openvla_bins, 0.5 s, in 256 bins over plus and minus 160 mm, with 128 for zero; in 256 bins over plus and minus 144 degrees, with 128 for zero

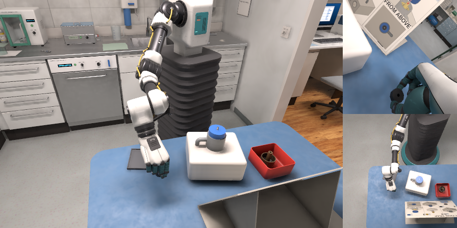R -39 194 705, -3 83 55, 52 48 -71, 12, tips 15 28 124, 15 65 125, 6 44 68, -10 40 60, -21 40 54. Base. Camera 623, 2 -84 -55

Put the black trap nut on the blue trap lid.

194 54 123 128 108 115 0 128 128 128 128 128 128 128 128 125 128 129 126 128 128 126 128 128 128
